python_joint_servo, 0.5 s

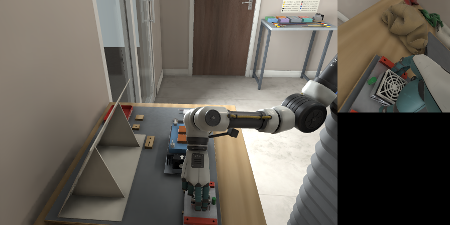R joints 30 -7 71 29 -88 -68, 531 -73 880, 0 0 -100, 29 96 0, 72, tips 15 3 125, 24 90 125, 7 90 125, -10 40 66, -21 39 59. Torso joints 454. Base. Camera 703 396 1466, -15 -84 -52, -98 19 -2
arm.servo_j([0.532, -0.122, 1.242, 0.499, -1.542, -1.185])
arm.gripper.move(0.072)
arm.move_thumb(0.015, 0.003, 0.125)
arm.move_index(0.024, 0.090, 0.125)
arm.move_middle(0.007, 0.090, 0.125)
arm.move_ring(-0.010, 0.040, 0.066)
arm.move_little(-0.021, 0.039, 0.059)
torso.move(0.454)
base.move(0.000, 0.000, 0.000)

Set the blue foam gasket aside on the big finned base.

arm.servo_j([0.530, -0.128, 1.315, 0.490, -1.594, -1.136])
arm.gripper.move(0.075)
arm.move_thumb(0.015, 0.000, 0.125)
arm.move_index(0.024, 0.093, 0.125)
arm.move_middle(0.007, 0.093, 0.125)
arm.move_little(-0.021, 0.039, 0.060)
